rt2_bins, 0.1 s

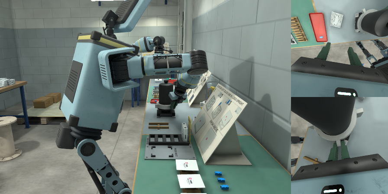R 462 -45 81, 0 52 -86, 100 0 0, 11. L 518 212 291, 1 0 -100, -77 -64 -1, 56. Base. Camera -357 -1218 506, 45 86 -24, 88 -47 -1

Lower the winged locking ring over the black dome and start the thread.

0 128 128 128 128 128 128 255 128 128 128 128 128 128 125 128 128 128
